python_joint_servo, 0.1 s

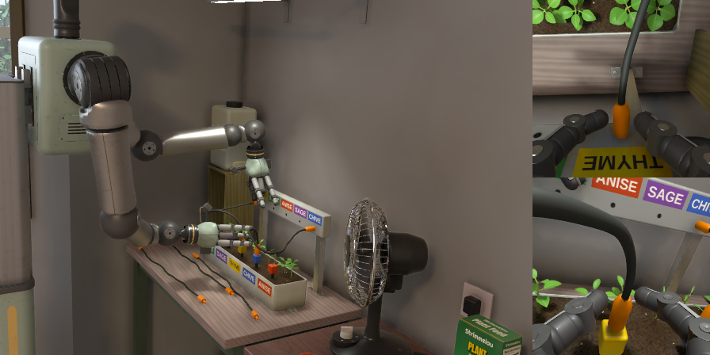R joints 7 -5 -61 63 70 -3 92, 568 -17 147, 98 -20 -9, -16 -94 31, 21, tips 0 -20 145, 23 101 130, 0 19 147, -23 103 129. L joints 44 -5 -4 59 -19 -97 -70, 706 137 215, 10 1 -99, 10 99 2, 20, tips 0 20 145, 23 -103 129, 0 -18 146, -23 -103 129. Torso joints 917. Base. Camera -318 -1597 751, 51 83 -22, 86 -51 5
right.servo_j([0.130, -0.092, -1.064, 1.094, 1.229, -0.046, 1.597])
right.gripper.move(0.021)
right.move_thumb(0.000, -0.020, 0.145)
right.move_index(0.023, 0.101, 0.130)
right.move_middle(0.000, 0.019, 0.147)
right.move_ring(-0.023, 0.103, 0.129)
left.servo_j([0.760, -0.094, -0.078, 1.021, -0.332, -1.692, -1.227])
left.gripper.move(0.020)
left.move_thumb(0.000, 0.020, 0.145)
left.move_index(0.023, -0.103, 0.129)
left.move_middle(0.000, -0.018, 0.146)
left.move_ring(-0.023, -0.103, 0.129)
torso.move(0.917)
base.move(0.000, 0.000, 0.000)

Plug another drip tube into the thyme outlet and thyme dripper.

right.servo_j([0.121, -0.084, -1.069, 1.105, 1.229, -0.042, 1.596])
right.gripper.move(0.022)
right.move_index(0.023, 0.103, 0.129)
right.move_ring(-0.023, 0.103, 0.128)
left.servo_j([0.761, -0.093, -0.078, 1.020, -0.332, -1.691, -1.228])
left.move_thumb(0.000, 0.020, 0.144)
left.move_index(0.023, -0.102, 0.130)
